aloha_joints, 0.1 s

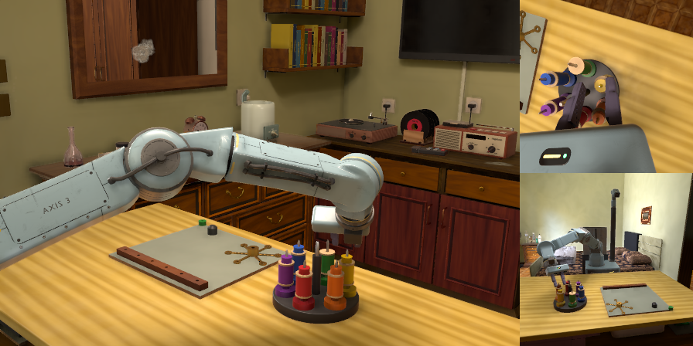R joints 16 64 -30 44 46 77 77, 792 -248 133, 55 31 -78, 51 -86 1, 31. Torso joints 528. Base. Camera -86 -806 527, 71 66 -25, 68 -73 1
[0.286, 1.124, -0.528, 0.771, 0.801, 1.348, 1.337, 0.43, 0.528, 0.000, 0.000, 0.000]

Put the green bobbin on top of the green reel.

[0.292, 1.107, -0.541, 0.724, 0.764, 1.400, 1.369, 0.43, 0.528, 0.000, 0.000, 0.000]
